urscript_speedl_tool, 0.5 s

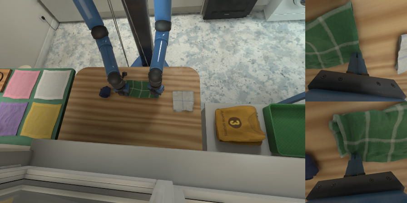R -292 876 360, 0 100 0, 100 0 -7, 2. L -80 874 341, -7 99 -12, 87 0 -49, 4. Base. Camera 1028, -11 94 32, 99 12 0

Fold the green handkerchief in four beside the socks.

speedl(in_tool([0.006, 0.010, -0.027, -0.05, -0.04, -0.03]), a=5) # right
rq_move(253) # right
speedl(in_tool([0.000, 0.000, 0.000, 0.00, 0.00, 0.00]), a=5) # left
rq_move(235) # left
set_base([0.000, 0.000, 0.000])
